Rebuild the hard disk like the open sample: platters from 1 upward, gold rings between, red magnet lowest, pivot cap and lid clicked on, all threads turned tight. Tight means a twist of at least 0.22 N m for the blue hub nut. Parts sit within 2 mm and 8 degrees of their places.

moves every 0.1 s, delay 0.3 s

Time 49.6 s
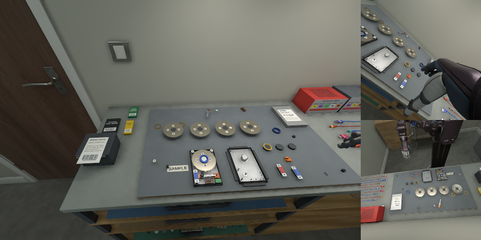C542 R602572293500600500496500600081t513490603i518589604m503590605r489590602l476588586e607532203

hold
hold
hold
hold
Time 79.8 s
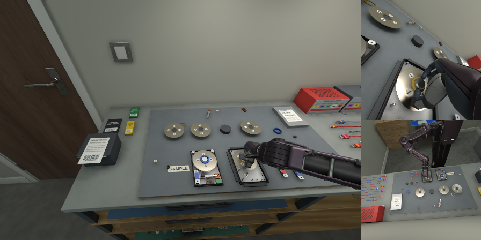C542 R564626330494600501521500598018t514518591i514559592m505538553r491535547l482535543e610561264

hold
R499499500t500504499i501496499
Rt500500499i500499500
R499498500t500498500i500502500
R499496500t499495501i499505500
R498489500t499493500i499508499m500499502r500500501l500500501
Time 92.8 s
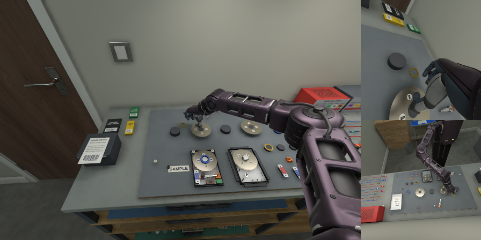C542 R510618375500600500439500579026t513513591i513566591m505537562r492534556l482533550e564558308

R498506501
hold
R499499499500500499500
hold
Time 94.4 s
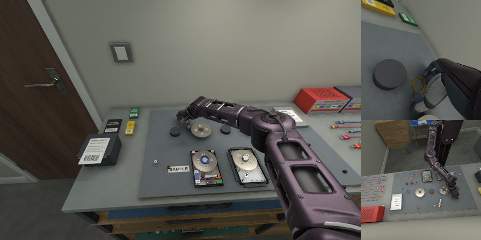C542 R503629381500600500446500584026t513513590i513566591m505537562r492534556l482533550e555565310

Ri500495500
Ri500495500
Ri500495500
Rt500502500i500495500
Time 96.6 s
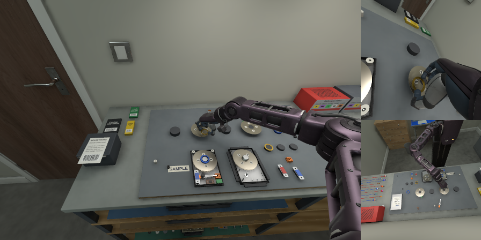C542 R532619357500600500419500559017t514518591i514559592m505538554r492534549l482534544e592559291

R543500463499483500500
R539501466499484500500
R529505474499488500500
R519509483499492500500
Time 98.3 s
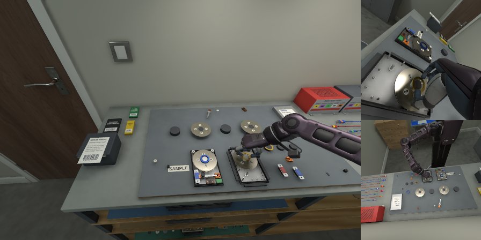C542 R563622330500600500402500521018t514518591i514559592m505538553r492536547l482535543e608561269

R499505499
R499505499
R499504499t501505498i501494498r499501500
R499504500t501503499i501496499l500500501
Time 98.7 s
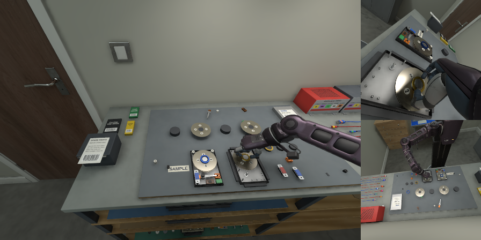C542 R563624330499600500402499521018t514518591i514559592m505538553r492536547l482535543e608561269

Rm500499502r500500501
Rr500499502l501499502
R499500499m500499502
hold
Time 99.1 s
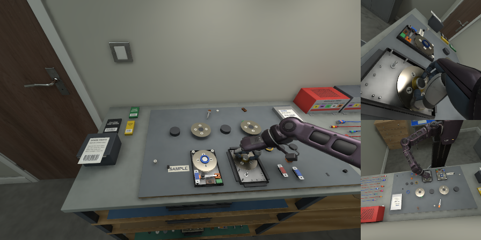C542 R563625331499600500402499521017t514518591i514559592m505538553r491536547l481535543e608562270

Ri500497499
R499499499t500501500i500499500
Rt500499500i500501500r500500499
R499498499t500496500i500503500l500500499
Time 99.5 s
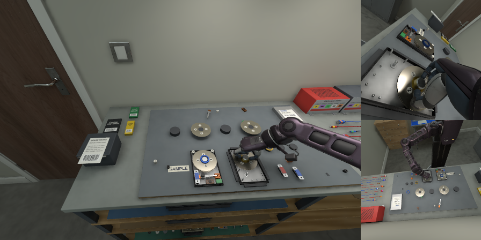C542 R563625331499600500402499521017t514518591i514559592m505537555r491535549l482534544e608562269

R499496500t500494501i500506500
R501487502500501500500t499495500i499507500m500500503r500499502l500500501
R504479506500504500500m500500505r500498503l500499503
R512480519500513500500t499499499i499502499m500500505r500499505l500499505
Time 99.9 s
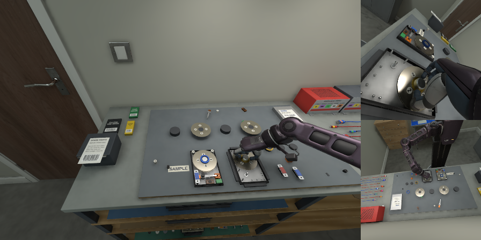C542 R563625330499600500402499521022t514515591i514562592m505537555r492535548l482534544e608561269

R521487533500521500500m500500504r500500504
R528493544500527499500l501500503
R530498547500530499500m500500502r500500502
R531499548501530499500e488498521
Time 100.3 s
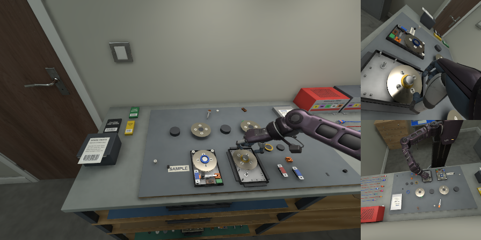C542 R568617339499600500408499538027t513512591i513566591m505537561r492534553l482533548e608560270

R530500545501529499500r500500501l500500501
R524503537501524499500
R517507527501518499500
R509506514501510499500
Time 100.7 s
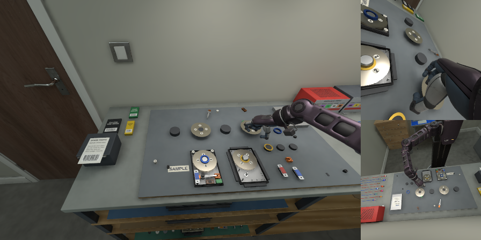C542 R582617359499600499432500574027t513512591i513566591m505537562r492534555l482533550e602559279

R503502504
hold
hold
hold
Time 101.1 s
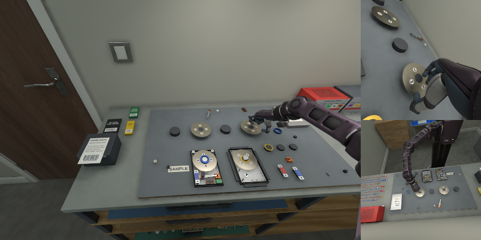C542 R587619366500600500446500584027t513512591i513566591m505537562r492534555l482533550e599561283

hold
R499504499
R499508498
R499509498
R499508499
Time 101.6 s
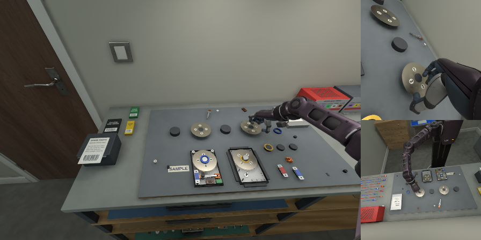C542 R587620366500600500446500584027t513512591i513566591m505537562r492534555l482533550e599561283

R499506499
R499503499
hold
hold
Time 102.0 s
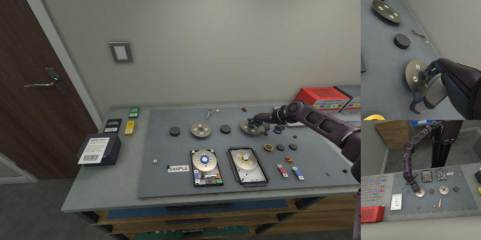C542 R587624366500600500446500584026t513512591i513566591m505537562r492534555l482533550e598563284

Rt501505500i501495501
hold
hold
Ri500495501
Ri500495500
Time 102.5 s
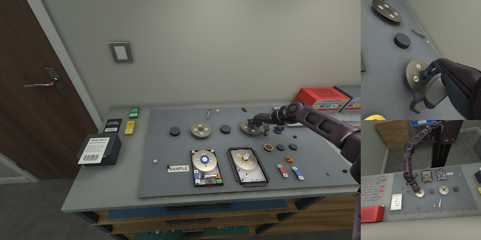C542 R587624366500600500446500584022t513515591i514563591m505537562r492534555l482533550e598563284

R500501499t499498500i500495500
Rt499496500i500495500
Ri500495501
hold
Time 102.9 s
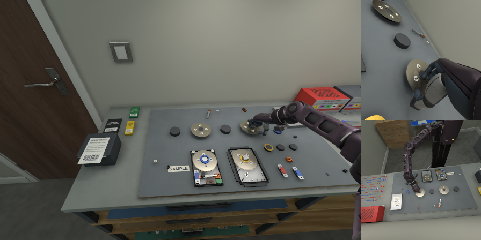C542 R587624366500600500446500584018t514517591i514558591m505537562r492534555l482533550e598563284

Ri500496501
Ri500495500
Rt500501500i500499500
Rt501505499i501497499m500500499l500500499
Rt501508498i501495497m500500497r500500497l500500498
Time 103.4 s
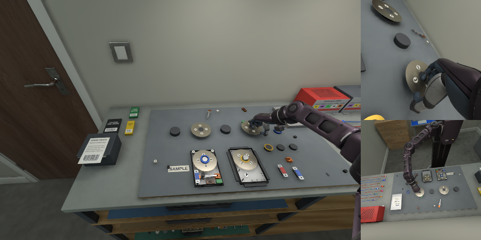C542 R587624366500600500446500584020t513513591i515554592m505537562r492534555l482533550e598563284

Rt500508498i501493497l501500498
Rm500500497l501500498
Ri501492497m500500497r500500498l501501498
Rr500500498
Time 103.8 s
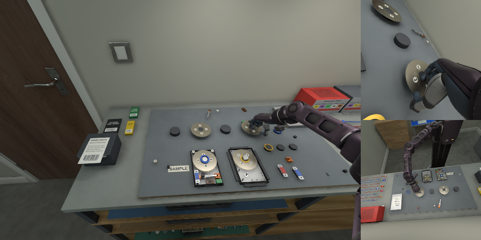C542 R587624366500600500446500584018t514515592i515555592m505537561r492534554l482533549e598563284

R498496498499499500500
R496486494499497500500t499506496m500500497r500500498l500500498
R491482483500490500500
R484488467501480500500
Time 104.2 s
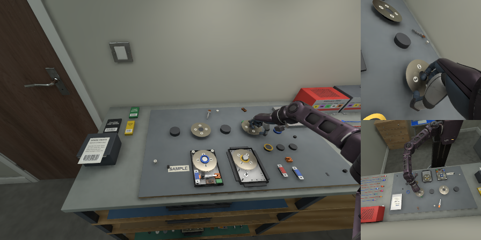C542 R587624366500600500446500584018t514515593i514555592m505537558r492534552l483534547e598563284

R478495454500473500500t499504497m500500498r500501498l500500498
R475498448500470500500e516496475
R475499448500469501500e514494475
R476500450499470501500m500501499r500501499l500501499
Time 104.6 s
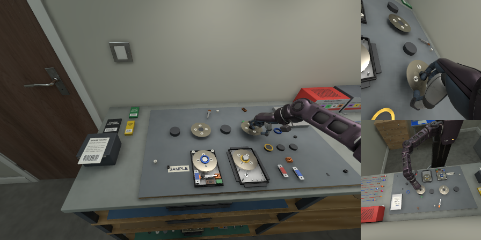C542 R582618356500600500429500571017t514517592i514556593m505537555r492534550l482534545e605561275

R479503457499474500500
R485508471499482500500
R491510483499489501500
hold
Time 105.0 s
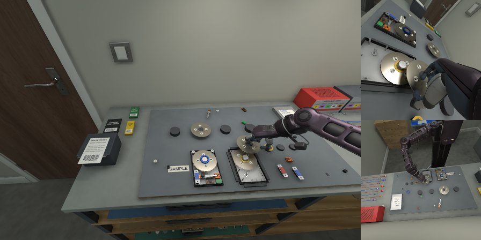C542 R572619335501600500406500534018t514517592i514556593m505537553r492535548l482534543e609559266

R498501498
hold
hold
R499499499501500500500
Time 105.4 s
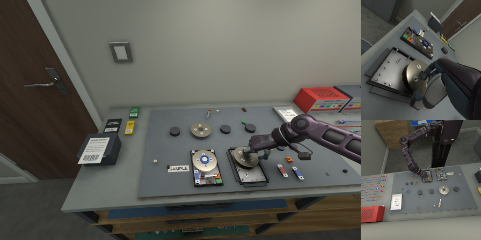C542 R569622329500600500402500521018t514517592i514556593m505538553r492535548l482535543e610560266

R499499499502500499500
R499499498t498504497r499501499
R499500498
R499501499
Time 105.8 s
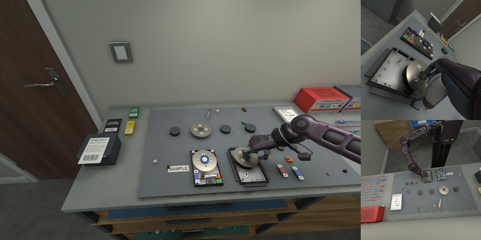C542 R569622329500600501402500521018t514517592i514556593m505538553r492535548l482535543e610560265

hold
R499501500
R499502500
R499503499
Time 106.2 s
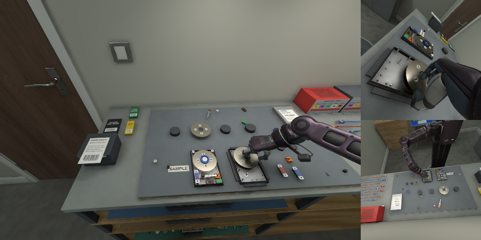C542 R569622328501600501402500521018t513517592i514557593m505538553r491536547l482535543e610560265

R499499499
hold
hold
hold
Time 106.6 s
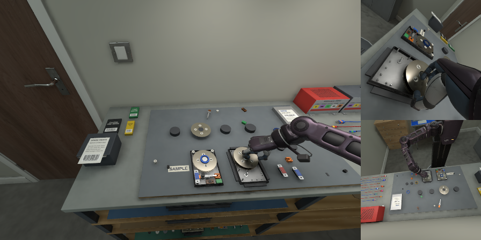C542 R569622328500600501402500521018t513517592i514556593m505538553r491536547l482535543e610560265

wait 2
Rt499503499i502492497
Rt500501499i501497499
Rt500499500i500501500
Rt500497500i499503500
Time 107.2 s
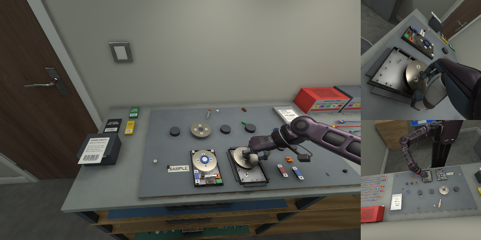C542 R569622328501600501402500521018t513517592i514556593m505538553r491536547l482535543e610560265

Rt499494500i498506500
Rt500496499i499509499m500499504r500500501l500499502
Rt500499499m500500505r500498505l500498504
Rm500500505r500499504l500499503
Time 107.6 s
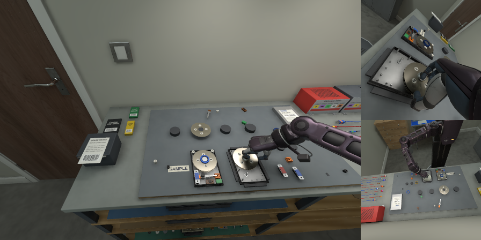C542 R569622328501600501402500521022t513514592i514559593m505538553r491536547l482535543e610560265

Rt501502499i500501499m500500505r500498506
R499497500m500499504l501500501
R499494500i500499500m500499504r500499504l501500501
R499492499
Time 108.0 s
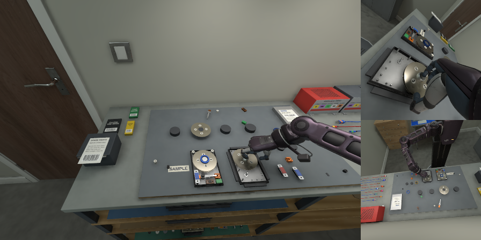C542 R569622328501600501402500521026t513513591i513566592m505537558r491535551l481533546e610560265

R499491499l500500501
Rl500500501
R499498500l500500501
Rl500500501
